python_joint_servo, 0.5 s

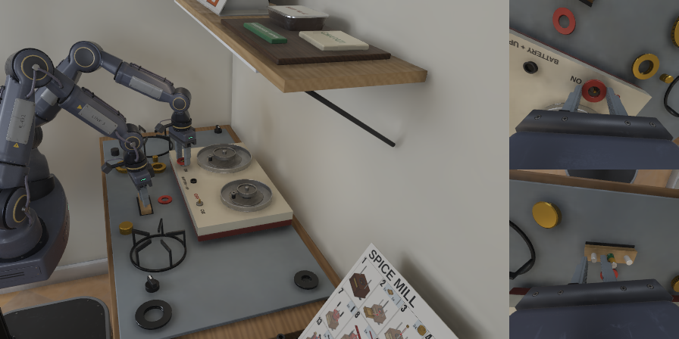R joints -65 51 -49 109 27 39 -6, 415 -25 62, 10 2 -99, -18 98 0, 23. L joints -16 48 -9 72 -15 65 37, 573 134 105, 0 0 -100, -34 94 0, 46. Torso joints 474. Base. Camera 348 -1190 827, 31 81 -50, 94 -33 4
right.servo_j([-1.137, 0.891, -0.859, 1.907, 0.471, 0.679, -0.100])
right.gripper.move(0.023)
left.servo_j([-0.284, 0.831, -0.157, 1.261, -0.256, 1.127, 0.638])
left.gripper.move(0.046)
torso.move(0.474)
base.move(0.000, 0.000, 0.000)

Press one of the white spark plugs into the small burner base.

right.servo_j([-1.118, 0.906, -0.839, 1.911, 0.482, 0.655, -0.108])
right.gripper.move(0.000)
left.servo_j([-0.276, 0.852, -0.159, 1.273, -0.257, 1.094, 0.639])
left.gripper.move(0.038)
